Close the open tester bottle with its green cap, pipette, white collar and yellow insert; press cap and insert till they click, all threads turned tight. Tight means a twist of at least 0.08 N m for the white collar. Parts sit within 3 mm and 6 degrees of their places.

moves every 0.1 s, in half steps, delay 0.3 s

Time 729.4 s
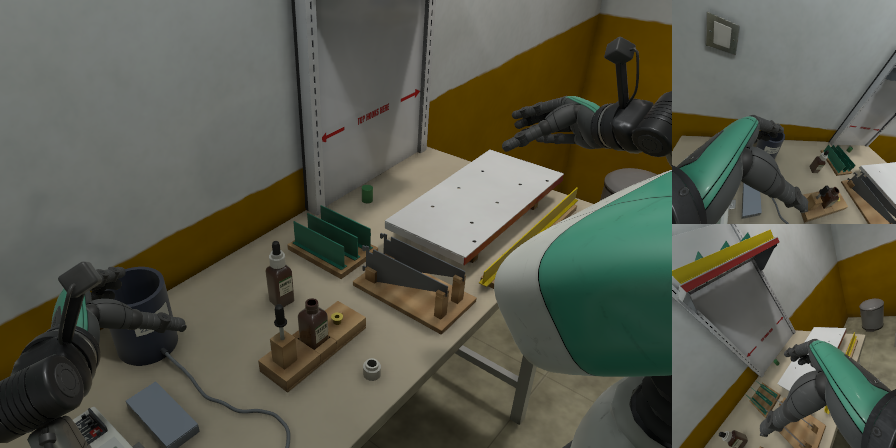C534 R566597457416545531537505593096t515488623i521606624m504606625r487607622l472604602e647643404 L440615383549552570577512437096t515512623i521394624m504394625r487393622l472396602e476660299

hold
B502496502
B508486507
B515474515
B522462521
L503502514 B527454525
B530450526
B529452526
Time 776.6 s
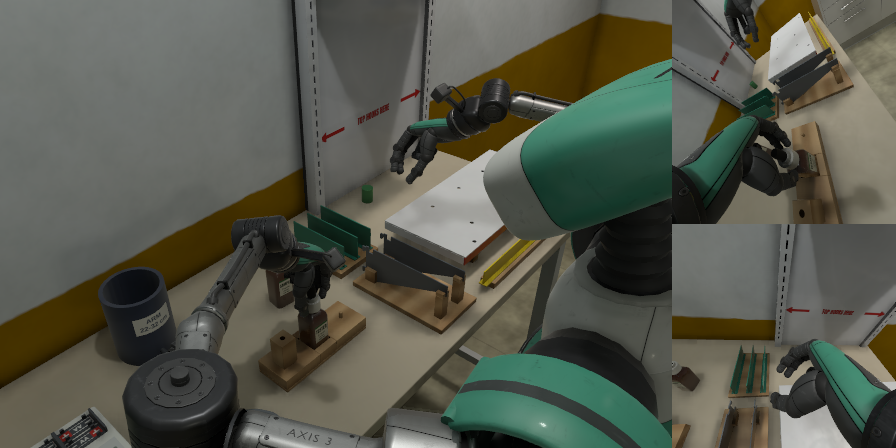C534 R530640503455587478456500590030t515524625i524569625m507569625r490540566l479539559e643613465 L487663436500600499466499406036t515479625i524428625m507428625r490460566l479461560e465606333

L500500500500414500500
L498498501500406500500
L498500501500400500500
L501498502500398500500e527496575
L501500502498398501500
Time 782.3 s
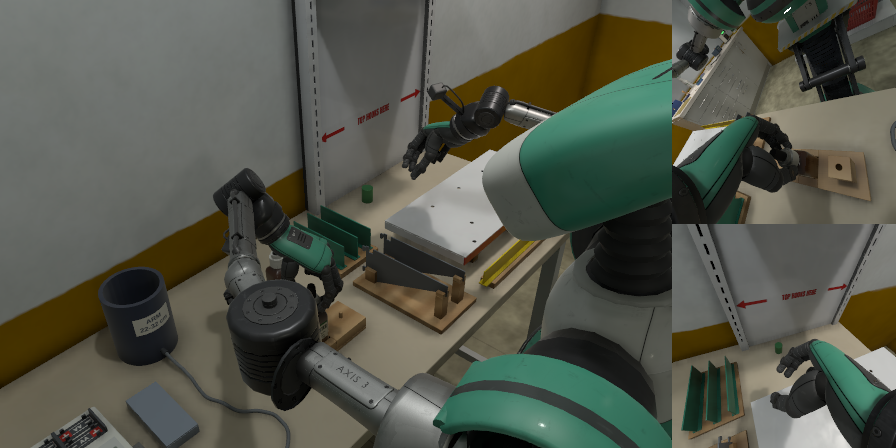C534 R536649523447584486487509599030t515524625i524569625m507569625r490540566l479539559e640622466 L486663436501600500402501517022t517472624i524434625m505436625r490457556l478459551e482612364

R483518523497516499500e467512514
R478514521499514498500e467510514
R475510520501514497500e467506514
R474506518501514497500e467502514
R476502517503512497500e467496514
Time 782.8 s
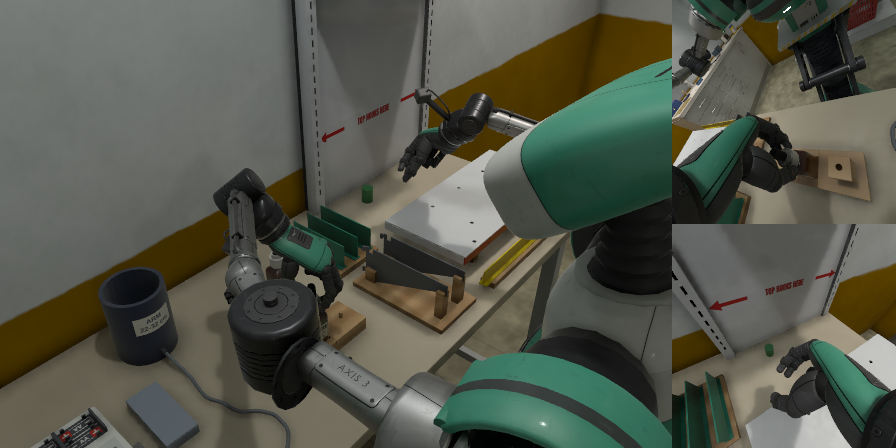C534 R533655531446584491504513599030t515524625i524569625m507569625r490540566l479539559e632627469 L486663436501600500401501517022t517472624i524434625m505436625r490457556l478459551e482612365

R474496518506510498500e466496512
R476492517506510498500e468494511
R478490514507510495500e470492511
R479488514508510497500e472492510
R484484514508508497500e476490509
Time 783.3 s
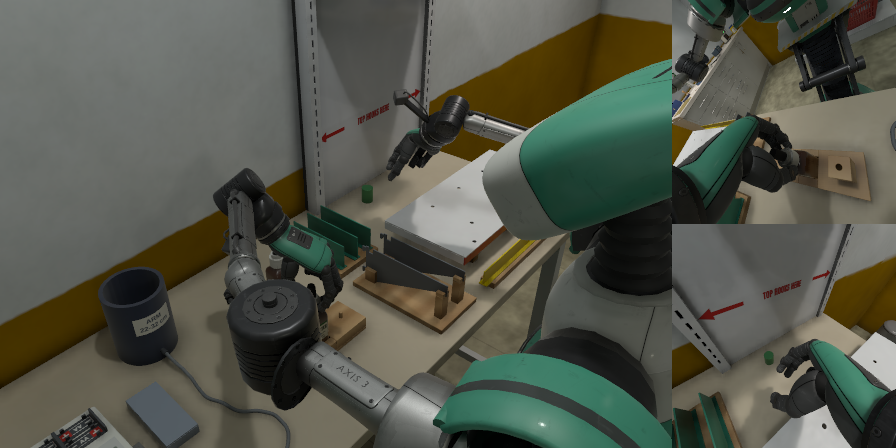C534 R526657536448585499515511598030t515524625i524569625m507569625r490540566l479539559e623628473 L486663436501600500402501517022t517472624i524434625m505436625r490457555l478459551e482612365

R488484513508506497500e480484509
R490484512508506497500e484484508
R491486510506506498500e485490505
R494488506504504499500e489492504
R497490503
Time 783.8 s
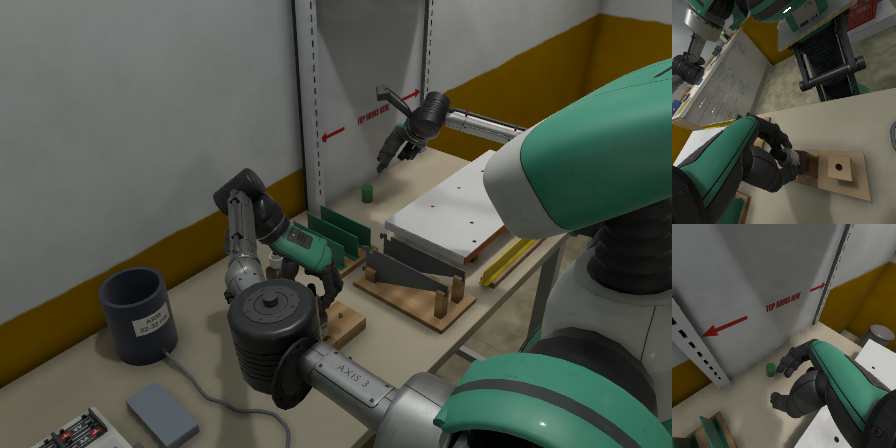C534 R521653541451587509524503597030t515524625i524569625m507569625r490540566l479539559e615624476 L486663436501600500402501517022t517472624i524434625m505436625r490457555l478459551e482612365

R498494501502502499500
hold
hold
hold
hold
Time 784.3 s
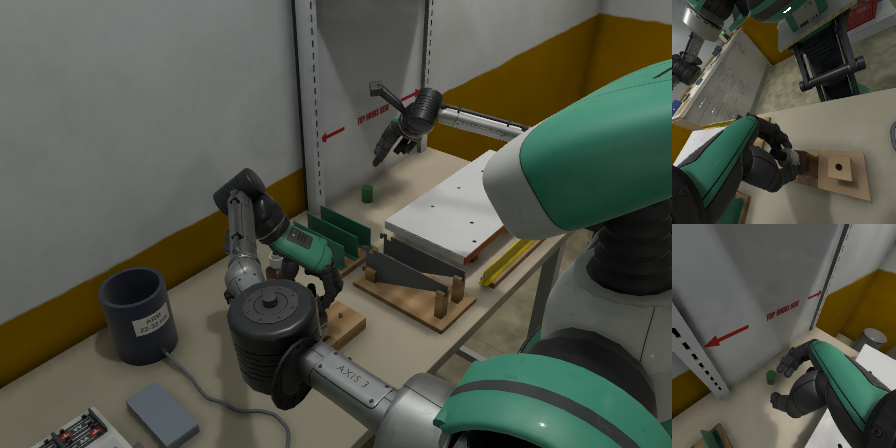C534 R519651543452587513527500596030t515524625i524569625m507569625r490540566l479539559e613623476 L486663436501600500402501517022t517472624i524434625m505436625r490457556l478459551e482612365

hold
R502498499
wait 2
Lt493483494i499506498m501505498
R498504505t500495500i500506500m500506500 Lt496492497i500503499m501502499
R495514515500504500500 Lt500501500i501500500m500500501
R491528529500508500500 Li500499500m500499500
R488540543501510502500m500501500 Lt499501500i500498500m500498500
R483552553501512502500 Lt499501500i499497500m500497499
R480562558502514499500 Lt499502500i500496500m500496500
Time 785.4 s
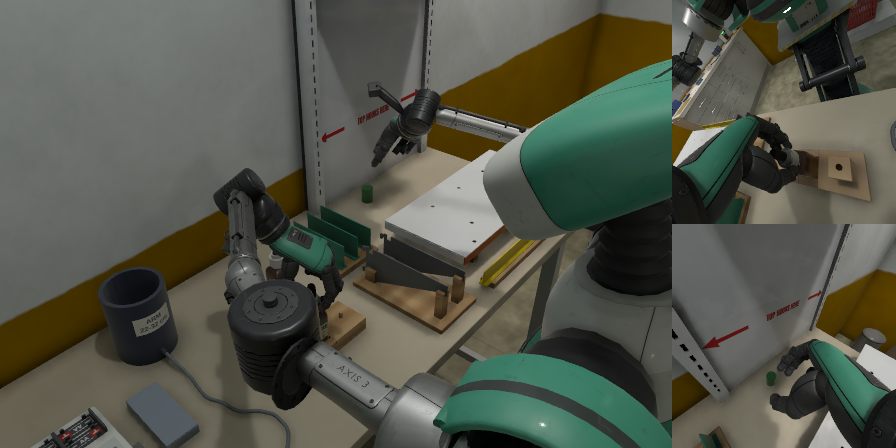C534 R519653544452587514528500596037t515521625i524573625m507574625r490540566l479539559e612624477 L486663436501600500402501517023t518473624i525434625m506436625r490457556l478459551e482612365

R484564550502512499500 Lt498507499i500494500m500492500r500501502l501502502
R489560536502508499500 L499498498t498507500i500496501m500494501r500502506l500502505
R496546518 L499486498t498504500r500502504l500501504
R498530505 L500468500i499499500m501499500r500502507l500501506
R500514500500502500500 L500440500500498500500t499499500
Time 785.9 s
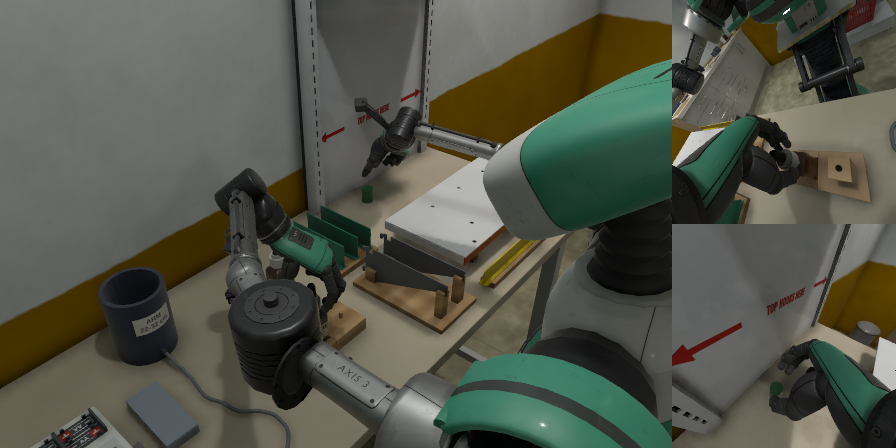C534 R514667558454587518538500593040t515519625i524575625m507575625r490540566l479539559e598630476 L487663436501600500402501518032t517477625i524429625m506430625r490457556l479459551e482612365

L499418496503494501500i500499500r500501505l501500504
R502498499 L493414487506484504500
L488424479508472506500e456462437
L483442470511460507500
L480462467512454509500
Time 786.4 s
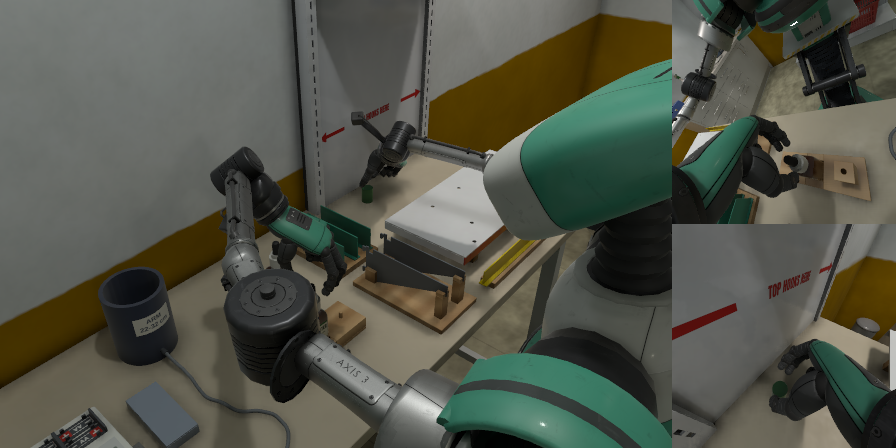C534 R514674561454587520540500592040t515519625i524575625m507575625r490540566l479539559e593632475 L486652436500600500401500516039t515481624i523427625m506427625r490460565l479461558e481608363

L479478465514452510500
L480486467514452510500
L482492466514454510500
L482496466514454510500e482490409
L482500466514454510500e489488415
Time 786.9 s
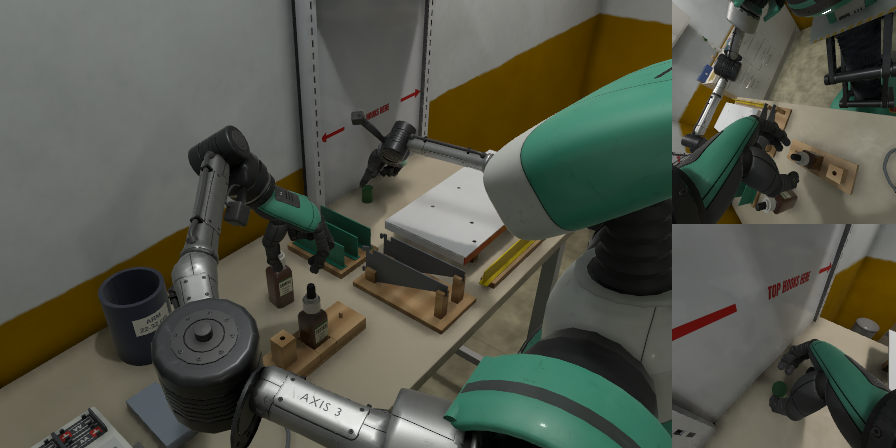C534 R514674560454587520540500592040t515519625i524575625m507575625r490540566l479539559e594632475 L481638428490599509402492480040t515481624i524426625m507426625r490460566l479461559e468601342

L480502467514454510500e494494417
L480506467514452510500e498496424
L480506469514452510500e502494429
L480504469514454510500e506492439
L482506468512454509500e508490444
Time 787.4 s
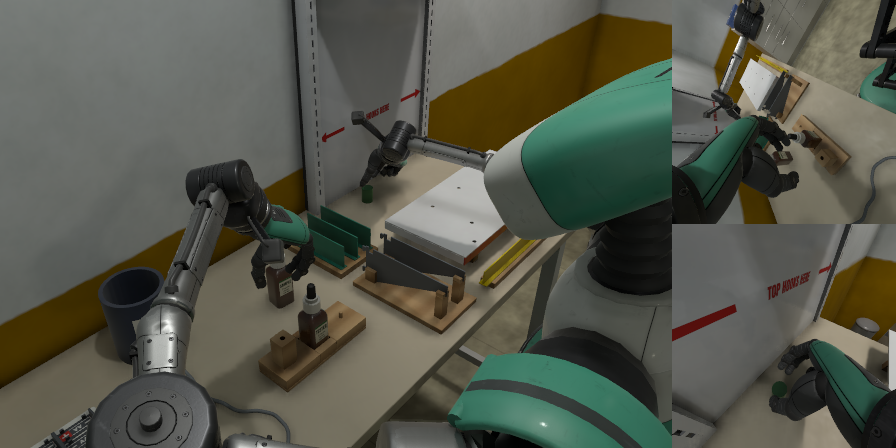C534 R514674560454587520540500592040t515519625i524575625m507575625r490540566l479539559e593632475 L475637420475596514422488438040t515481624i524426625m507426625r490460566l479461559e464599318

L482506468512452510500
L482506468514452510500
L484506472513456508500
L485504476512462509500
R500500500 L488502483506472506500
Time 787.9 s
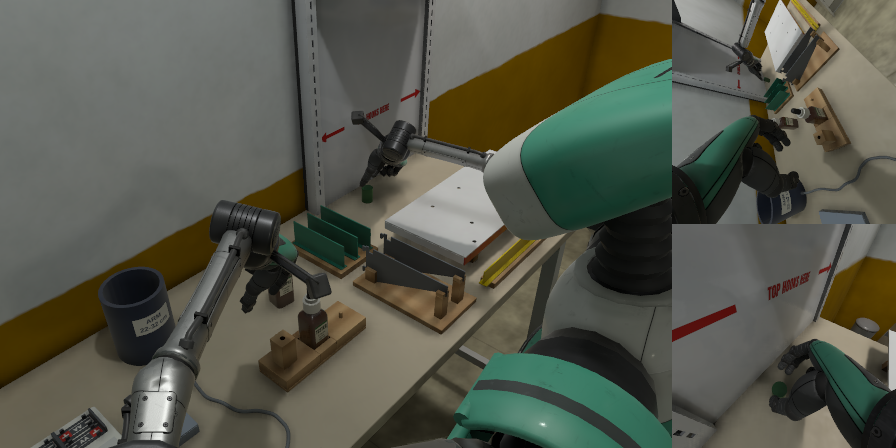C534 R514674561454587520540500592040t515519625i524575625m507575625r490540566l479539559e594632475 L469639411459591511458492410040t515481624i524426625m507426625r490460566l479461559e465597302

L492502490503482503500
L496500495503492501500
L499500498
hold
hold
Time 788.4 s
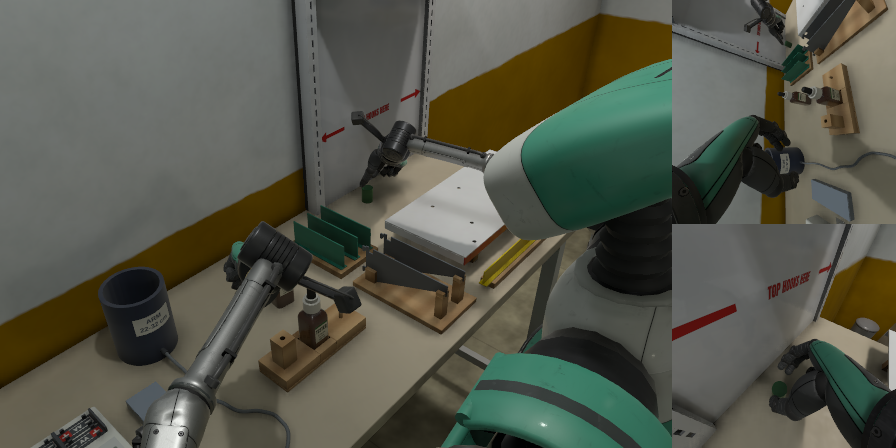C534 R514674560454587520540500592040t515519625i524575625m507575625r490540566l479539559e594632475 L465640405451587506489500401040t515481624i524426625m507426625r490460566l479461559e466598296

R500512500
R503524501
R503534501503500501500
R500534500t500504500i500497500m500497500
R500532500t500506500i500495500m500495500
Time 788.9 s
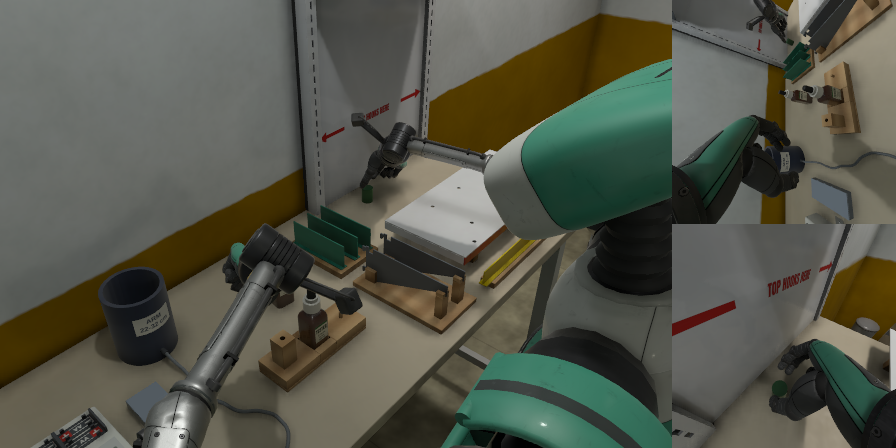C534 R514676560454587520540500592040t515519625i524575625m507575625r490540566l479539559e593632475 L465640405451587506489500401040t515481624i524426625m507426625r490460566l479461559e466598296

R500526500t500506500i500495500m500495500
R500514500t500506500i500495500m500495500
Rt500505500i500495500m500495500
R502498499t500505500i500495500m500495500
Rt500503500i500495500m500498500
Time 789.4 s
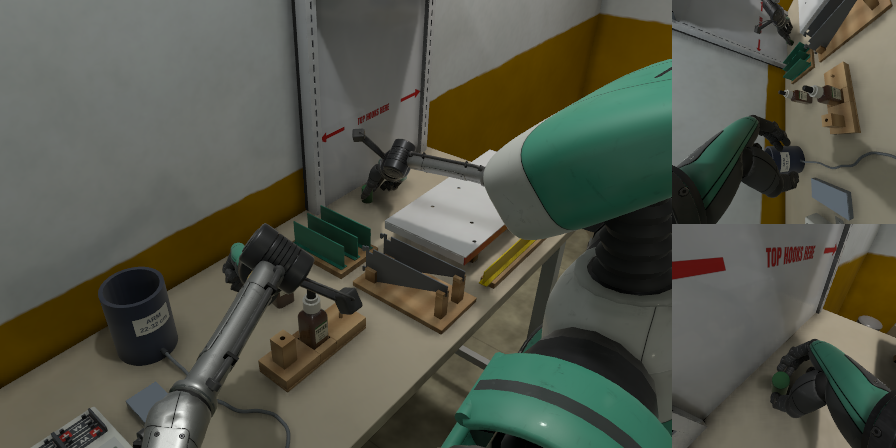C534 R514684561454586521540499592030t515525625i524570625m507570625r490540566l479539559e592635473 L465640405451587506489500401040t515481624i524426625m507426625r490460566l479461559e466598296

Rt500502499i500499499
Rt500505498i500499499m500498499r500501498l500500499
Rr500500497l500500498
Rt500506499i500497500m500497499
R500498500r500500497l500501498
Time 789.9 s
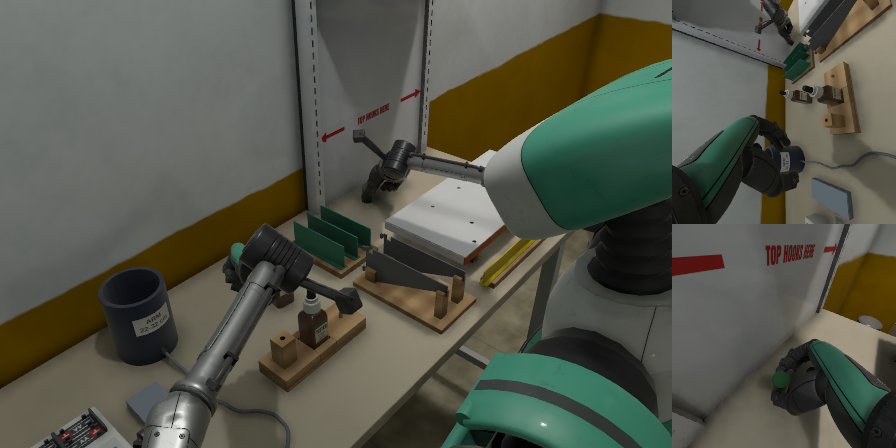C534 R514684561454586521540499592024t515527625i524566625m507567626r490540566l479539559e592635473 L465640405451587506489500401040t515481624i524426625m507426625r490460566l479461559e466598296

R500486500e504488505
R499470496
R497444486500498500500
R494428472499496498500
R490420455499494498500
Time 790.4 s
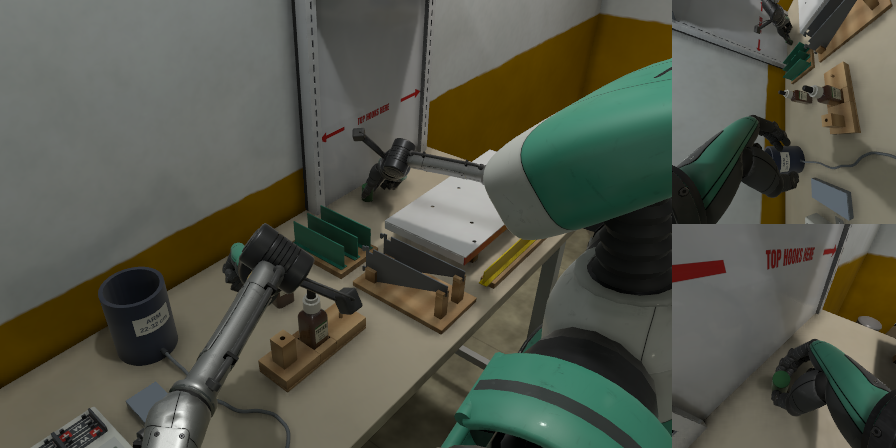C534 R514682561454586521540499592023t515528625i524566626m507567625r490540562l478540556e593634474 L465640405451587506489500401040t515481624i524426625m507426625r490460566l479461559e466598296

R485424435498492501500
R482434421498490501500
R480442414500488500500
R478450408499488498500e523484505
R479458406499488498500
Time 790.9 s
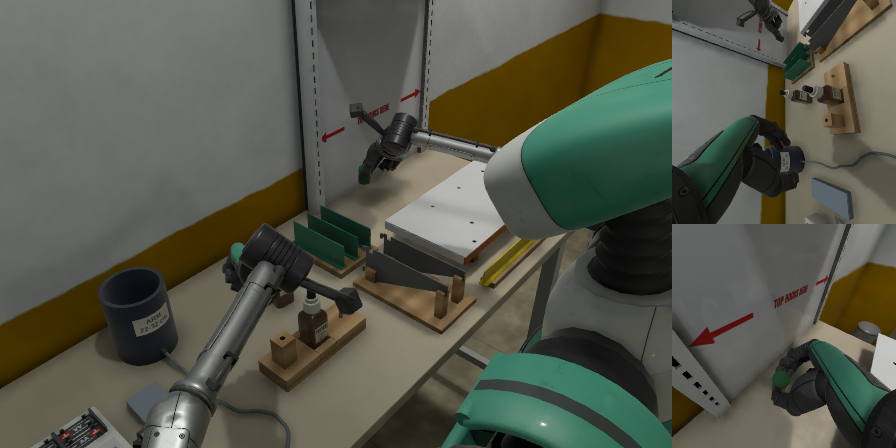C534 R511664549453586518535499594023t515528625i524566626m507567625r490540562l478540556e600630476 L465640405451587506489500401040t515481624i524426625m507426625r490460566l479461559e466598296

R478462404497488499500
R477466400497488499500
R477470400498488501500t502505499r500501499
R477472400500486500500
R477474400499486498500e485496501
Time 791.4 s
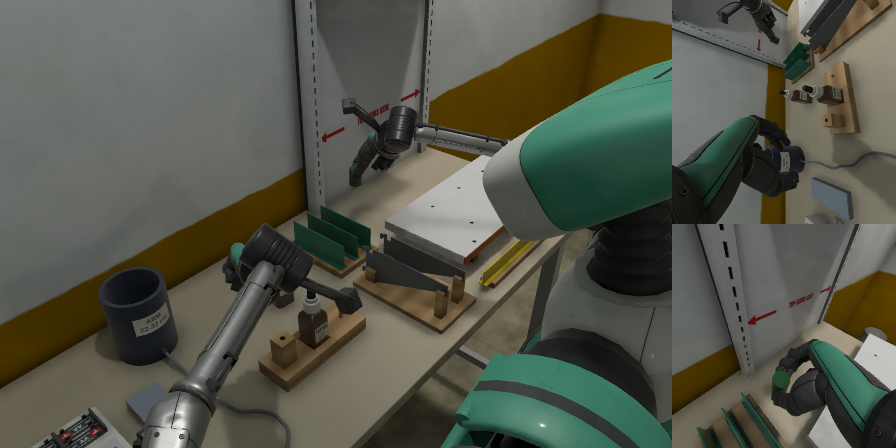C534 R505651521452587513524499597023t515528625i524566626m507567625r490540562l478540556e605627477 L465640405451587506489500401040t515481624i524426625m507426625r490460566l479461559e466598296

R476474398497488499500
R476474398497488499500
R476476398499486498500
R475474401499486498500
R475474401497488499500t499505499i499497499
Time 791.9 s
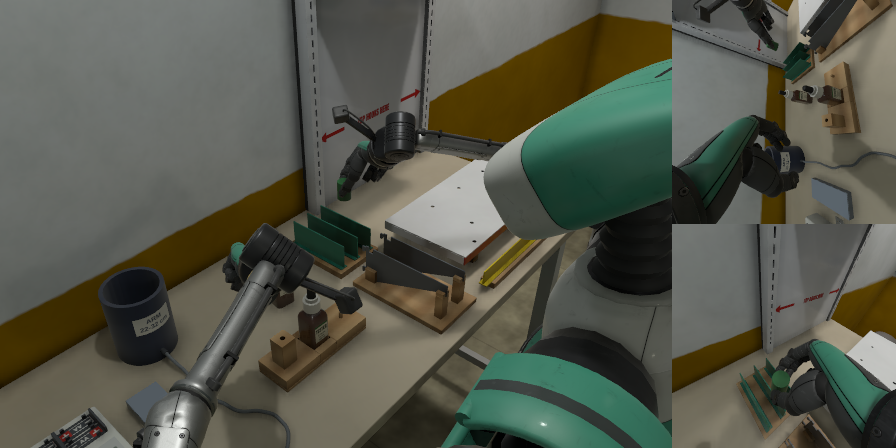C534 R500644496452587508514499599023t516528625i524566626m507566625r490541561l478540556e602626477 L465640405451587506489500401040t515481624i524426625m507426625r490460566l479461559e466598296

R477474400498488501500e447500494
R479478399500488500500e443498491
R478482397499488498500e436500487
R476486398499486498500e434498483
R476496398499486498500e440482486
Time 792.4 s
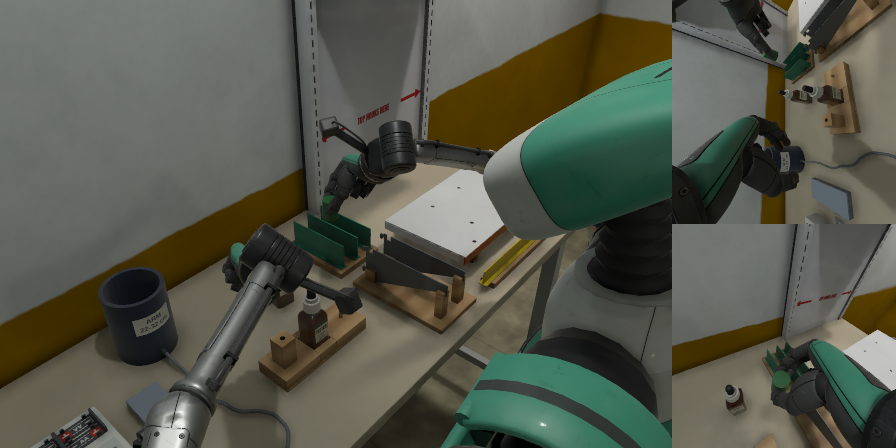C534 R494637469451587502503499600023t515528625i524565625m507566625r490541561l478540556e590628475 L465640405451587506489500401040t515481624i524426625m507426625r490460566l479461559e466598296

R478508402500488500500e447466489
R482530421500490500500e464468494
R488548443497492499500e478488493
R494546470e492506494
R499534490
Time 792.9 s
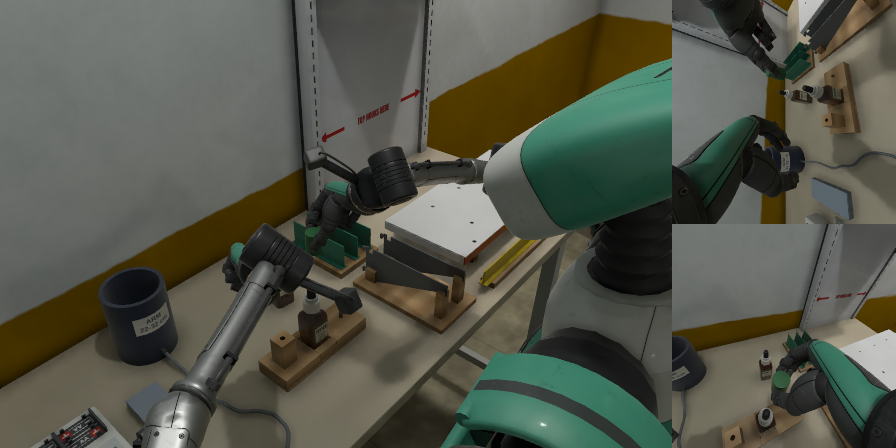C534 R488637442452588497491499600023t515528625i524565625m507566625r490541561l478540556e574624472 L465640405451587506489500401040t515481624i524426625m507426625r490460566l479461559e466598296

R500518500
hold
hold
hold
R502500499
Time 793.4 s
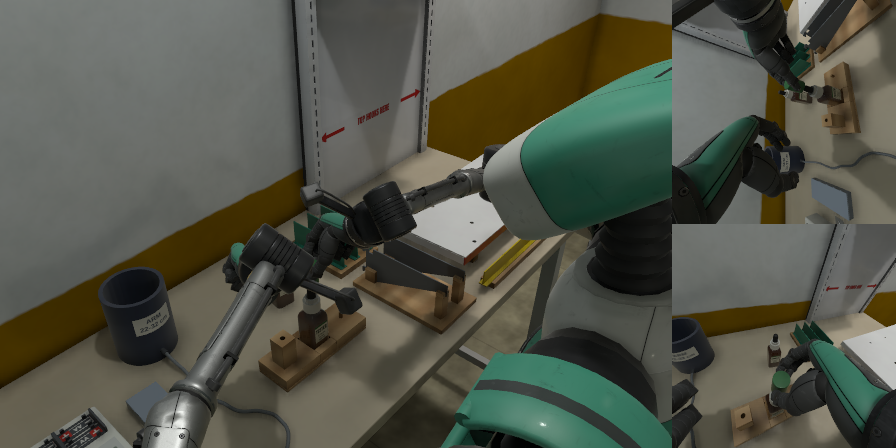C534 R486646436453588495489500599023t515528625i524565625m507566625r490541561l478540556e571624471 L465640405451587506489500401040t515481624i524426625m507426625r490460566l479461559e466598296

R502500499502500499500
R500502500506500500500
R499504498509500501500
R499510498508500499500
R499514498506500500500
R499522498
R500528500
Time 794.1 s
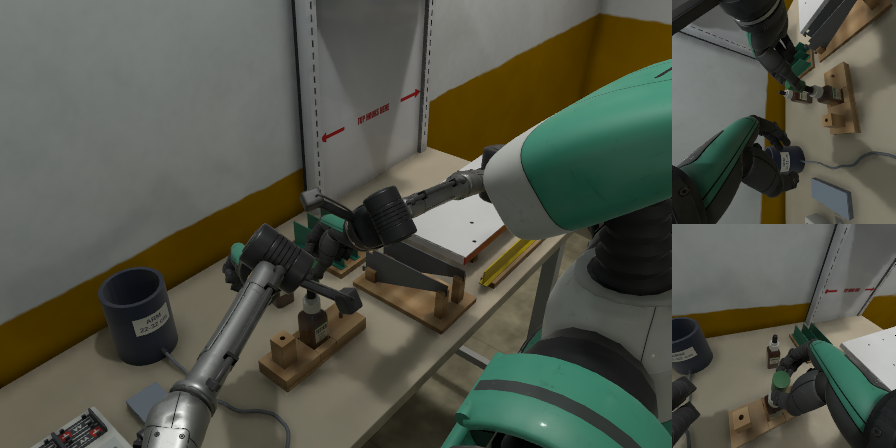C534 R486647436453588498489496599023t515528625i524565625m507566625r490541561l478540556e570624470 L465640405451587506489500401040t515481624i524426625m507426625r490460566l479461559e466598296

R500526500
R502520499
R502516499
R500512500
R500510500
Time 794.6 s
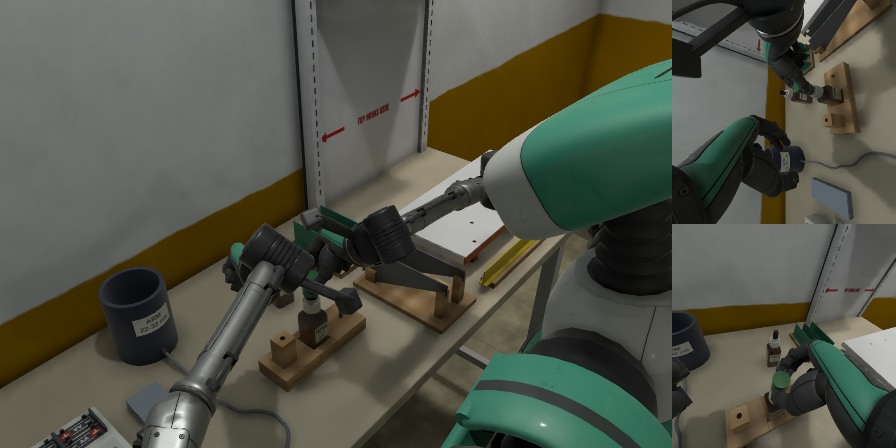C534 R486653436453588501489493599023t515528625i524565625m507566625r490541561l478540556e571627470 L465640405451587506489500401040t515481624i524426625m507426625r490460566l479461559e466598296

hold
hold
hold
R499498498
R499492498501500497500
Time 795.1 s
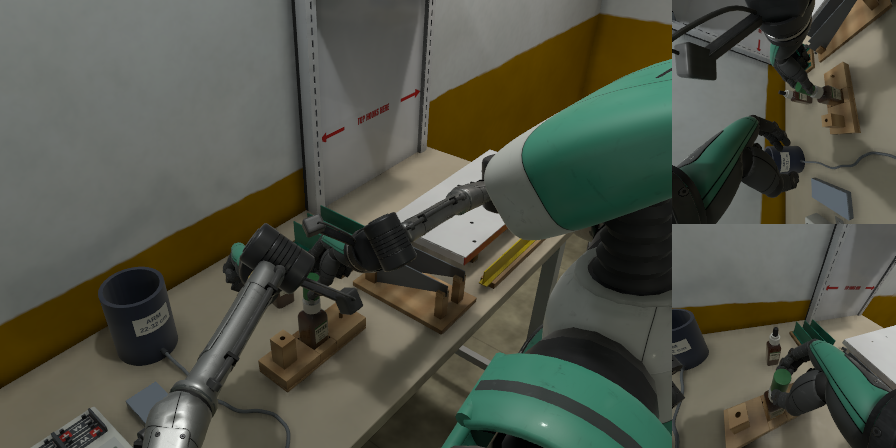C534 R486655436453588501489493599023t515528625i524566625m507566625r490541561l478540556e571628470 L465640405451587506489500401040t515481624i524426625m507426625r490460566l479461559e466598296

R499492496505500496500
R499492496507500495500e484486497
R501496497505500496500
hold
hold
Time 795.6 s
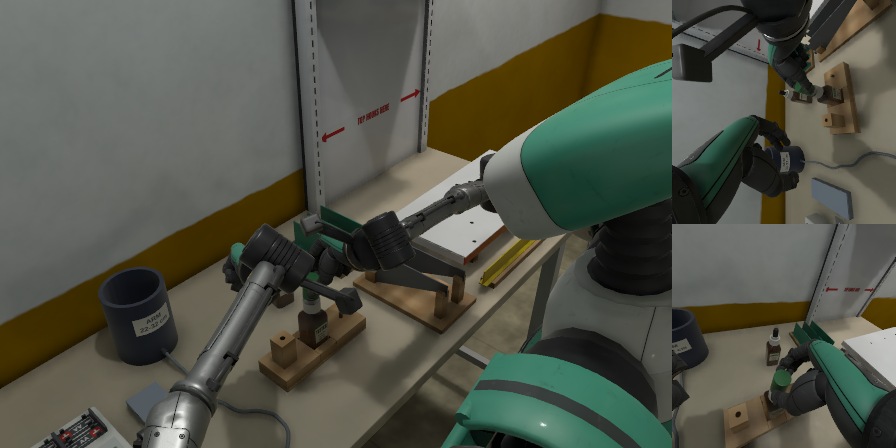C534 R486654436454589502489492599023t515528625i524566625m507566625r490541561l478540556e570627469 L465640405451587506489500401040t515481624i524426625m507426625r490460566l479461559e466598296

hold
hold
hold
R499500503
hold
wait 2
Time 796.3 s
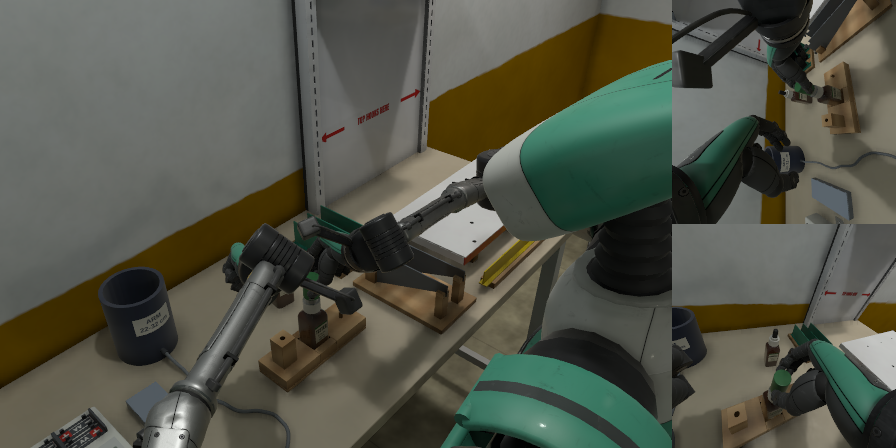C534 R486654436456590504489490599023t515528625i524566625m507566625r490541561l478540556e569626469 L465640405451587506489500401040t515481624i524426625m507426625r490460566l479461559e466598296

R500504500501500497500
R500508500502500495500
R500510500
R500512500
R502512499
hold
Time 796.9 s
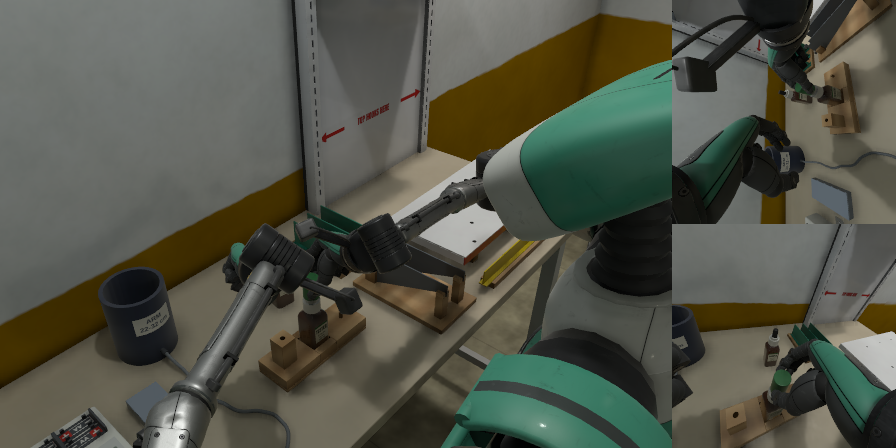C534 R486655436457590505489489599023t515528625i524566625m507566625r490541561l478540556e568626469 L465640405451587506489500401040t515481624i524426625m507426625r490460566l479461559e466598296

hold
R499506498
hold
R499500498
R499494498
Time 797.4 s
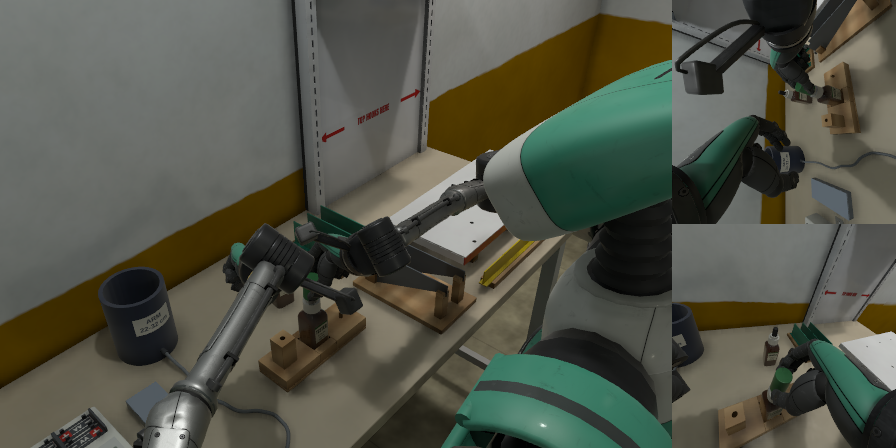C534 R486656437457590505489489599023t516528625i524566625m507566625r490541561l478540556e569627469 L465640405451587506489500401040t515481624i524426625m507426625r490460566l479461559e466598296

R499494498503500497500
R499494498507502495500
R501494497507502495500
R501498497505500496500
hold
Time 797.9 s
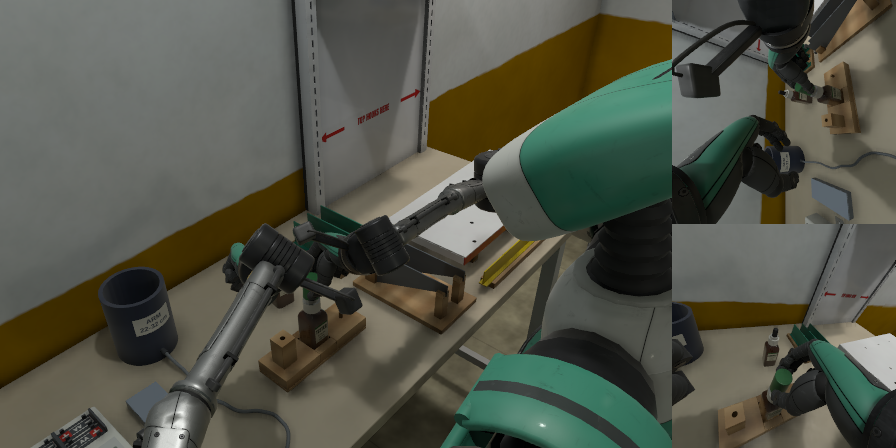C534 R486655436459591506489488599023t515528625i524566625m507566625r490541561l478540556e568626469 L465640405451587506489500401040t515481624i524426625m507426625r490460566l479461559e466598296

hold
R500498500
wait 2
R500504500499500496500
R498508501
R498510501499500496500
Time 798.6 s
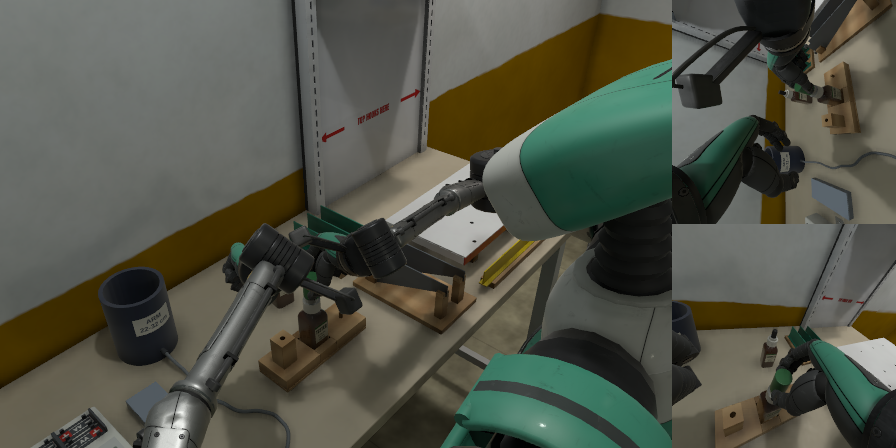C534 R486654436461592509489485598023t515528625i524566625m507566625r490541561l478540556e566626468 L465640405451587506489500401040t515481624i524426625m507426625r490460566l479461559e466598296

R500512500
hold
R500508500
hold
Rt499505499
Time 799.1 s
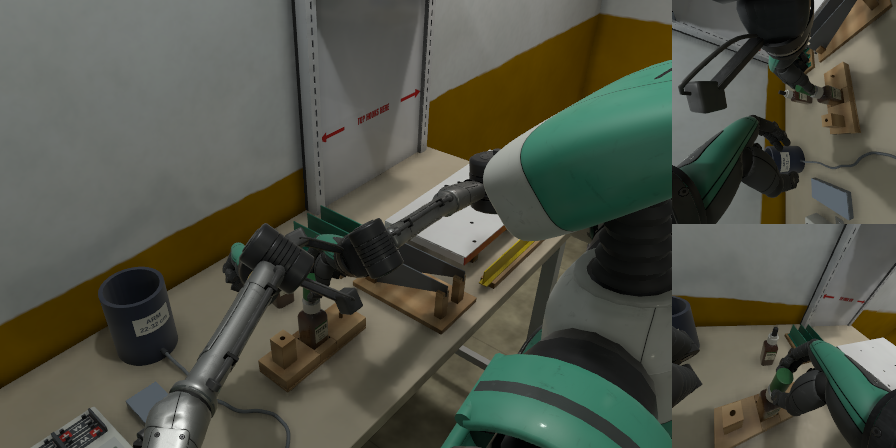C534 R486656436463593508488486598023t515528625i524566625m507566625r490541561l478540556e565626468 L465640405451587506489500401040t515481624i524426625m507426625r490460566l479461559e466598296

Rt499504499i500498500m500499500
Rt500501500i500499500
Rt500499500i500501500m500501500
Rt500499500m500501500
Rt500498500i500502500m500502500
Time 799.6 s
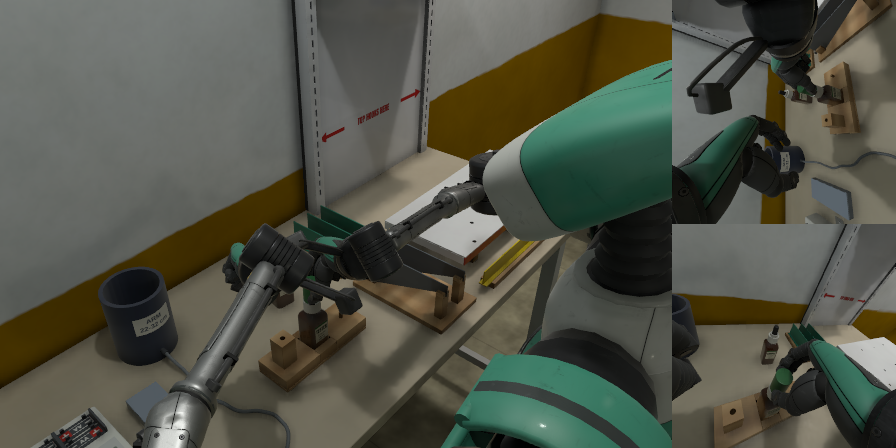C534 R486657436463593508488486598023t515528625i524566625m507566625r490541561l478540556e565626467 L465640405451587506489500401040t515481624i524426625m507426625r490460566l479461559e466598296

Rt500497500i500503500m500503500
Rt500494500i500506500m500506500r500500501
Rr500500502l500500502
Rl500499502
Rr500500502l500499503
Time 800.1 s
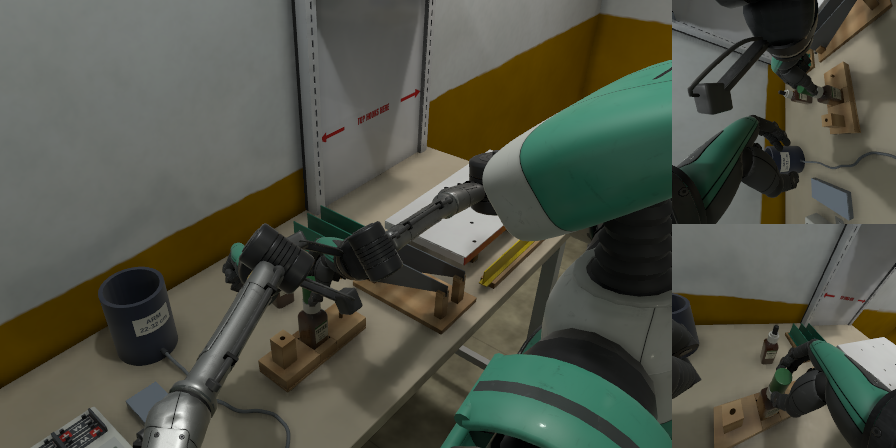C534 R486657436464593508488486598029t515524625i524569626m507569625r490541561l478540556e565627468 L465640405451587506489500401040t515481624i524426625m507426625r490460566l479461559e466598296

Rr500500502l500500501
Rl501500501
R500498500
R500486500r500499501e498488501
R500472500e495472504
R500462500r500499501e494458506
R502460499e494454506
